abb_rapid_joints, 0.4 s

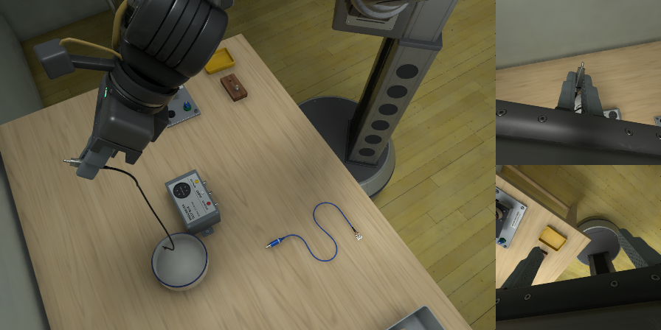R joints 133 -17 -129 74 -47 52 -172, 523 71 250, 0 0 -100, 0 -100 0, 110. L joints 2 132 -13 64 -54 31 100, 418 815 462, 53 38 -76, 35 -91 -21, 10. Torso joints 665. Camera 186 1012 871, 10 -49 -87, -98 -20 0
T_ROB_R: MoveAbsJ [133.0,-17.1,-128.5,74.4,-47.1,52.4,-172.1], vmax, fine, tool0;
T_ROB_R: g_MoveTo 110.0;
T_ROB_L: MoveAbsJ [1.8,131.7,-12.9,63.6,-53.9,30.6,100.0], vmax, fine, tool0;
T_ROB_L: g_MoveTo 9.8;
Set_torso [664.6];

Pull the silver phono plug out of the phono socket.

T_ROB_L: g_MoveTo 0.1;
